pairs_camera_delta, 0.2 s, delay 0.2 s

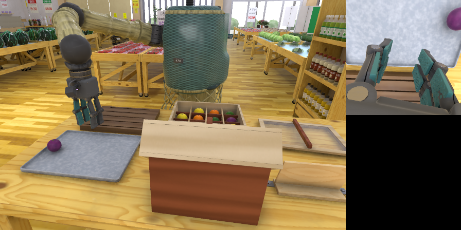R -283 15 729, 1 90 43, -92 -16 37, 48. Base. Camera 423, 0 -91 -42

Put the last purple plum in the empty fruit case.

position x=-99 y=+25 z=-40 rotation rx=-0.6 ry=+3.5 rz=+2.3
